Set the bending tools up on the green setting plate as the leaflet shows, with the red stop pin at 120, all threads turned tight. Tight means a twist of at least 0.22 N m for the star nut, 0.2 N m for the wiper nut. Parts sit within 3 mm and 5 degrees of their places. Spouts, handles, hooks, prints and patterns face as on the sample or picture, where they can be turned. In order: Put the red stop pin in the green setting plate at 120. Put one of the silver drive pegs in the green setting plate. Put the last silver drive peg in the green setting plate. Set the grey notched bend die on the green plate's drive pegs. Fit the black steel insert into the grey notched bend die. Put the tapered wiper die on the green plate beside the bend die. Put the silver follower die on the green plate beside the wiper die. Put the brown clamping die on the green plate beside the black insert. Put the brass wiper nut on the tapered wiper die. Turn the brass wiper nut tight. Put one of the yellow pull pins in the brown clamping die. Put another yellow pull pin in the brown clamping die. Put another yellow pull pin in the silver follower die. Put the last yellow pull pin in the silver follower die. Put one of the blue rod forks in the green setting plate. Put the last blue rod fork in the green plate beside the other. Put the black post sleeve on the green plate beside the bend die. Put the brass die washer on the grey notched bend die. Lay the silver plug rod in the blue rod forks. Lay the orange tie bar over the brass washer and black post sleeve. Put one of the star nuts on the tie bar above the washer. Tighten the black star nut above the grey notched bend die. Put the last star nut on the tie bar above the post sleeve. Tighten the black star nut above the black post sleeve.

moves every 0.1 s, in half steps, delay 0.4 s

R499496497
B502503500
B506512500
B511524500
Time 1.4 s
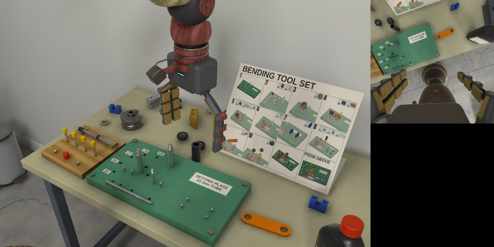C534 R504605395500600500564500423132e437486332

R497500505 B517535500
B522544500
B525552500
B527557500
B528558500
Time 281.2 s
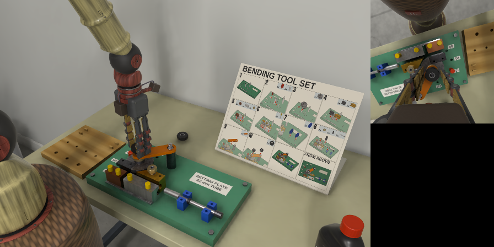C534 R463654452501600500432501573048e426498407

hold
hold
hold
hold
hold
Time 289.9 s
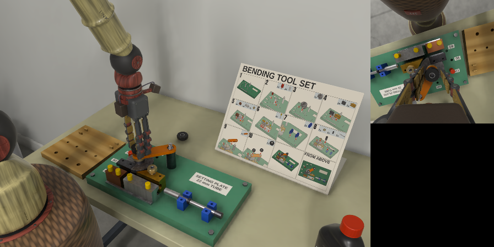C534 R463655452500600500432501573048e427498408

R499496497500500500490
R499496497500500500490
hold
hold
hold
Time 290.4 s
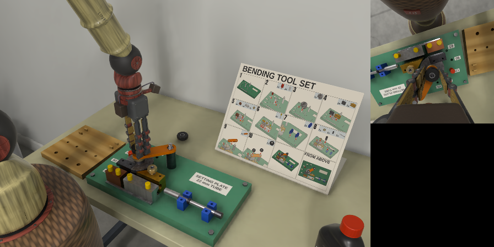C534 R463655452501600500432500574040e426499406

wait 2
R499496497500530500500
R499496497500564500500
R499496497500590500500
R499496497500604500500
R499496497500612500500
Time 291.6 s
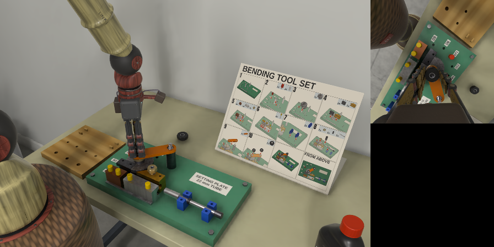C534 R463655452500600500517500599039e426499407

R499498497500612500500
R499498497501614498500
R499498497501614498500
R499498497500614500500
R499498497500614500500
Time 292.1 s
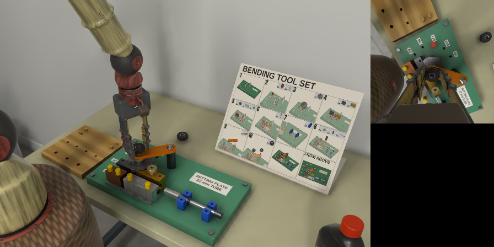C534 R463655452500600500589500545039e426499407

R499498497501614498500
R499498497500614500500
R499498497500614500500
R498498499500614500500
R498498499500614500500
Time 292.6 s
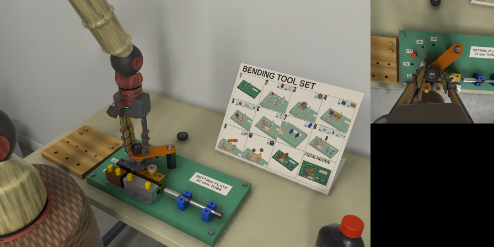C534 R463655452500600500584500446039e426499407

R499498497500612500500
R499498497500612500500
R499498497500614500500
R499498497500614500500
R499498497500614500500
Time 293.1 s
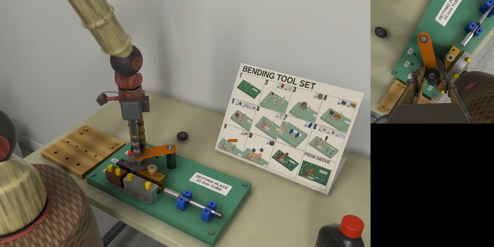C534 R463655452500600500485500401039e426499407

R499498497500614500500
R499498497500614500500
R499498497500612500500
R499498497500598500500
R499498497500578500500
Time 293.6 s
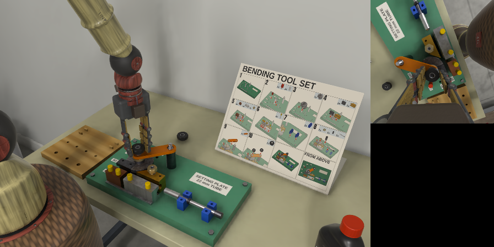C534 R463655452500600500412501453039e426499407

R499498497500546500500
hold
hold
hold
R499498497500500500510
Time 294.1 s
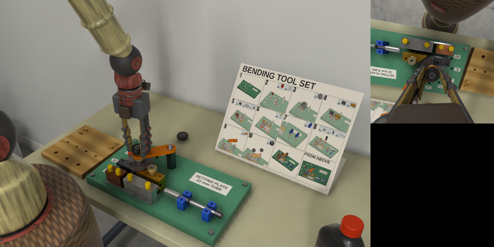C534 R463655452501600500409501542039e426499407

R499498497500500500509
hold
hold
hold
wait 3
R501498498500480500500
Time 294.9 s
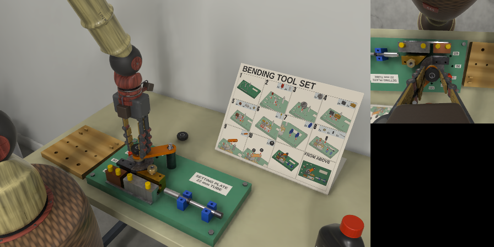C534 R463655452501600500413501549041e426499407

R501498498500446500500
R499498497500414500500
R499496497500396500500
R500496496500390500500
R500496496500388500500
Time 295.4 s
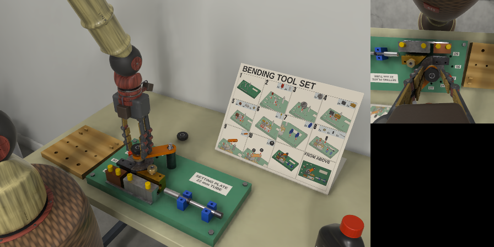C534 R463655452501600500410501544048e427499407

R499498497499386502500
R499498497499386502500
R499498497500386500500
R500496496500386500500
R500496496500386500500
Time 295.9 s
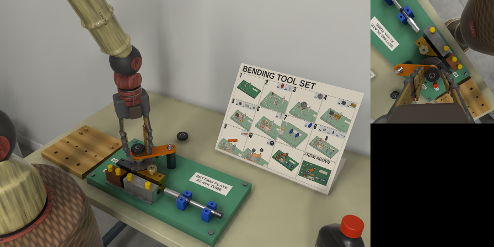C534 R463655452501600500410501456048e427499407

R501498498500388500500
R501498498500388500500
R499496497500386500500
R499496497500386500500
R499498497500386500500
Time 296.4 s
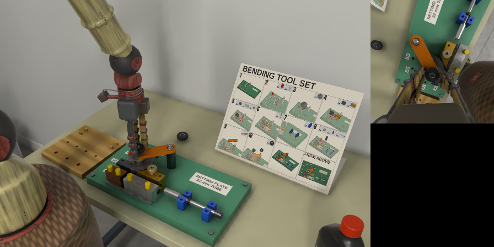C534 R463655452501600500494500400048e427499407

R499498497500388500500
R501498498500388500500
R501496498500386500500
R499496497500386500500
R500496496500386500500
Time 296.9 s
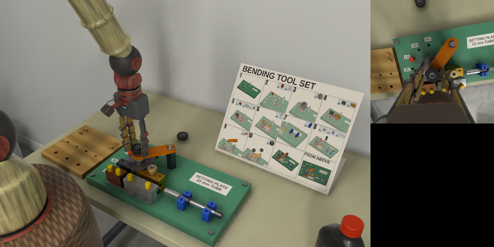C534 R463655452501600500583499444048e427499407

R499496497500388500500
R501498498500388500500
R501498498500386500500
R499498497500392500500
R499496497500400500500
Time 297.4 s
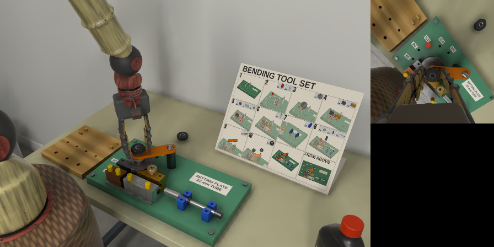C534 R463655452500600500585500552048e427499408

R499496497500426500500
R499496497500464500500
hold
hold
R502498496501502498460
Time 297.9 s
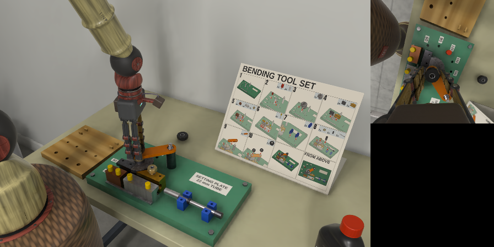C534 R463655452500600500506500600048e427499408

R502498496501502498460
R499496497500500500460
hold
hold
R499498497502500501460
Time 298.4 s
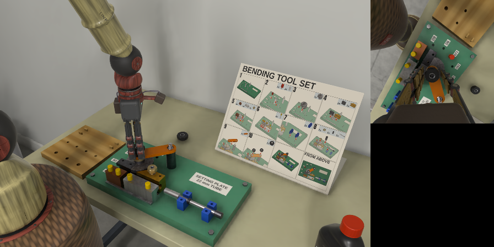C534 R463655452501600500498500600048e427499408

R499498497502500501490
R499498497500500500490
R499498497500500500490
hold
hold
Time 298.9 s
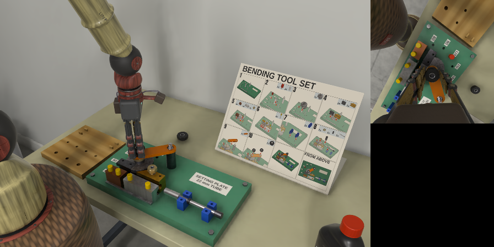C534 R463655452500600500498500600040e427499408

hold
hold
hold
R499498497500546500500
R499498497500592500500
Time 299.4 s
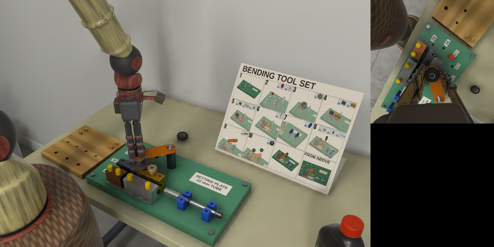C534 R463655452500600500498500600039e427499408

R499498497500612500500
R499498497500612500500
R500498496500612500500
R500498496500614500500
R500498496500614500500
R499498497500614500500
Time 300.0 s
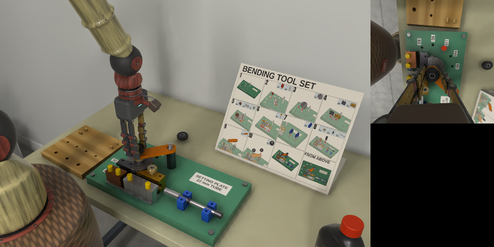C534 R463655452500600500557500582039e427499408

R499498497500614500500
R497498496500614500500
R497498496500614500500
R497498496500614500500
R497498496500612500500
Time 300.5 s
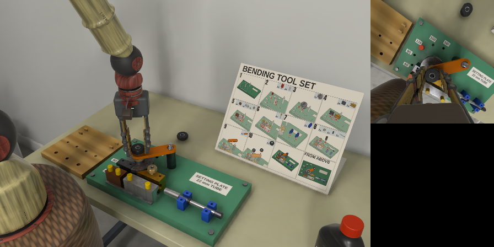C534 R463655452500600500598500482039e427499408

R497498496500612500500
R497498496500614500500
R497498496500606500500
R496498498500566500500
R498498499500526500500
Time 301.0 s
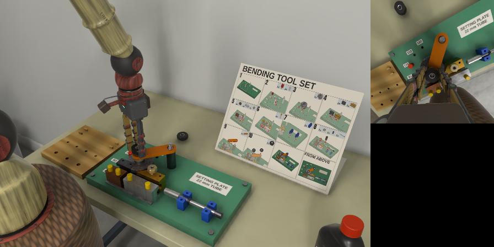C534 R463655452500600500544500410039e427499408

hold
hold
R498498499500528500500
R498498499500562500500
R498498499500588500500
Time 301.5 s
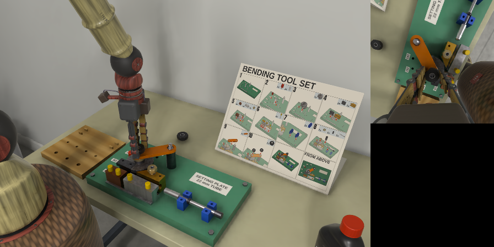C534 R463655452500600500484500401039e427499408

R498498499500602500500
R498498499500596500500
R498498499500578500500
R498498499500546500500
hold
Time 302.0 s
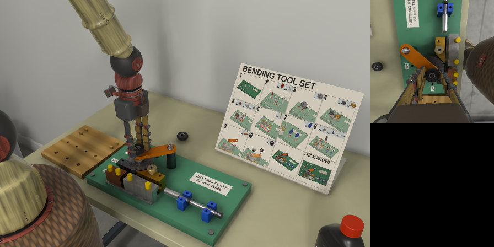C534 R463656452500600500439500420039e427499408

hold
hold
R498498499500528500500
R498498499500562500500
R498498499500588500500
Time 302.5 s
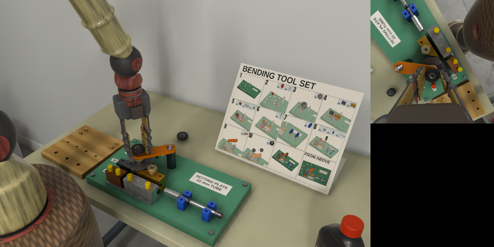C534 R463656452501600500410501457039e427499408

R498498499500600500500
R498498499500596500500
R500498500500578500500
R501498498500544500500
R501498498500516500500
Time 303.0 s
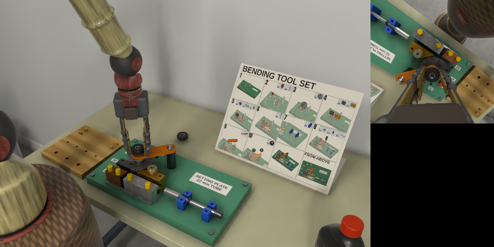C534 R463656452501600500401501513039e427499408

hold
hold
R501498498500500500510
R501498498502500501509
hold
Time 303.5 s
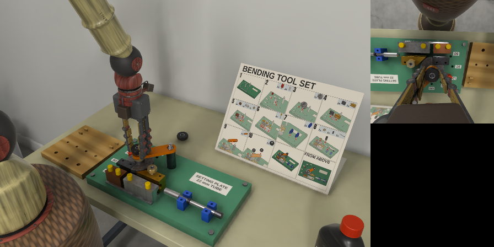C534 R463656452500600500413501548039e427499408

hold
R499498497500500500500
R499498497
hold
hold
R499496497500492500500
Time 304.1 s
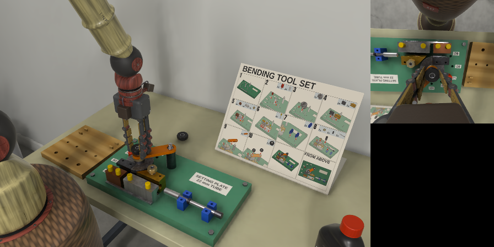C534 R463656452500600500413500549047e427499408

R499496497500454500500
R499498497500412500500
R499498497500392500500
R499498497500388500500
R501496498502386501500
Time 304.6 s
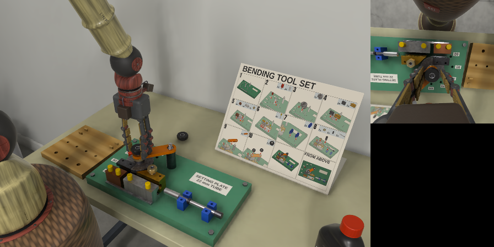C534 R463656452500600500410500543049e427499408

R502496496500386500500
R502496496500388500500
R499498497500388500500
R499498497500386500500
R499498497500386500500
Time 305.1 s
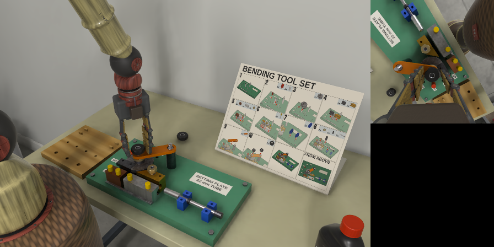C534 R463656452501600500420501440049e427499408

R499496497500386500500
R499496497500386500500
R499498497500388500500
R502498496500388500500
R502498496500388500500
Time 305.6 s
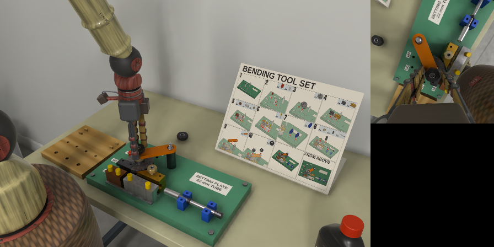C534 R463656452501600500501500400049e427499408

R501496498500396500500
R499496497500434500500
R499496497500474500500
R499498497
R499498497500500500460
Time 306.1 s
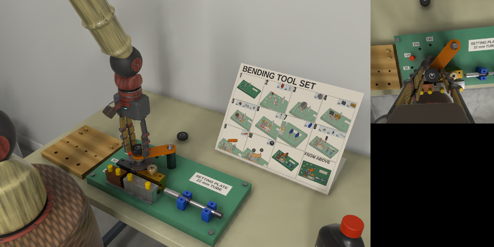C534 R463656452500600500586500449049e427499408

R499498497500502500460
R499496497500502500460
R499496497500500500500
R499498497500500500460
R499498497500500500460
hold
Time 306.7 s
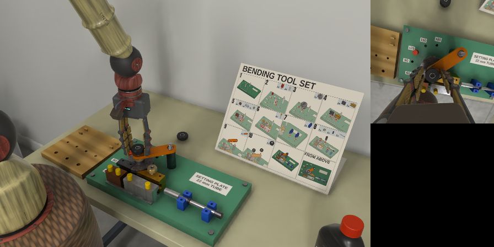C534 R463656452500600500595500467047e427499408

hold
hold
hold
hold
hold
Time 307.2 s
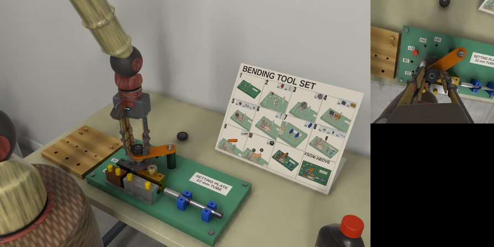C534 R463656452501600500595499468040e427499408

R499498497500538500500
R499498497500578500500
R499498497500600500500
R498498499500608500500
R498498499500606500500
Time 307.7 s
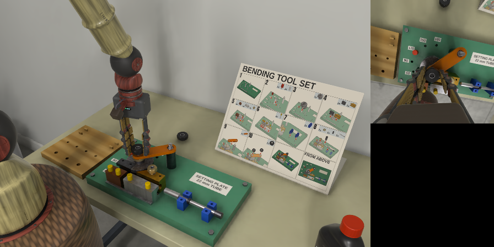C534 R463656452501600500595499468039e427499408

R498498499501596498500
R503498499503562499500
hold
hold
R498498499500504500500
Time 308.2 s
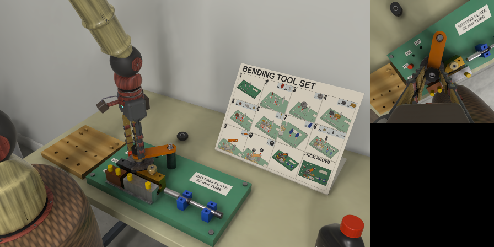C534 R462656452500600499540499408040e427499409

hold
R498498499500504500510
hold
hold
hold
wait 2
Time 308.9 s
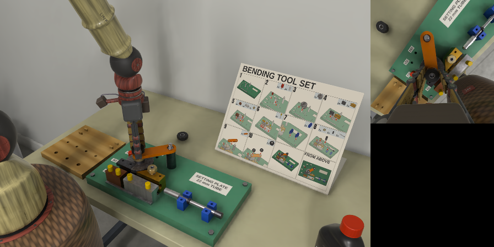C534 R463656452501600500514500401039e427499408

R502496496
hold
hold
hold
R499488497
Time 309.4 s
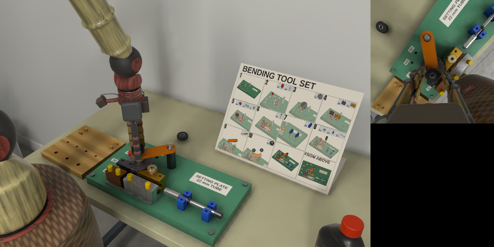C534 R463656452501600500513500401049e427499409

R501476498500498500504
R503460504500494500500
R508450511500488500500
R520454532500472500500
R534470553500452500500
R547490572500436500500
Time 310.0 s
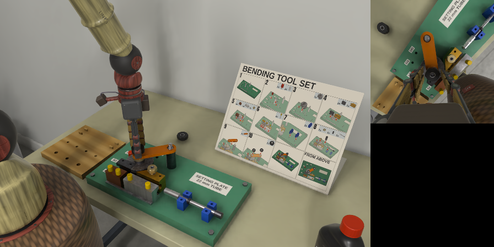C534 R463654452501600500514500401049e426498407

R555508583500426500500
R555526588500420500500
R555542588502418501500
R554552585502418501500
R556556584503420499500
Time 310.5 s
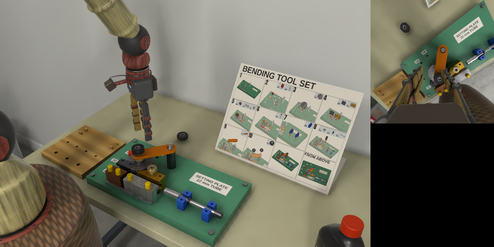C534 R470645463501600500545500411053e428497410

R556558584503422499500
R552558580503426499500
R543554566504438497500
R531548549504454497500
R516532526504474497500
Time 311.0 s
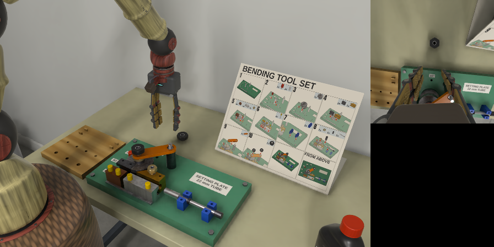C534 R486659490499600499596500472053e445516434

R505516507503488499500
R501504498
hold
hold
hold
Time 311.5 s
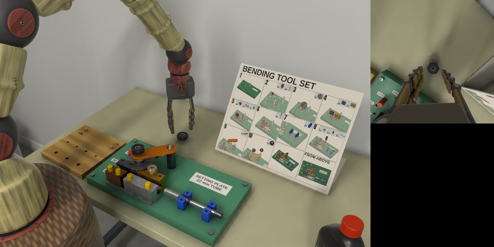C534 R495671504500600499599500514053e451527444

R501504498
R501512498
R501526498
R501534498500500500460
R499530497500500500460
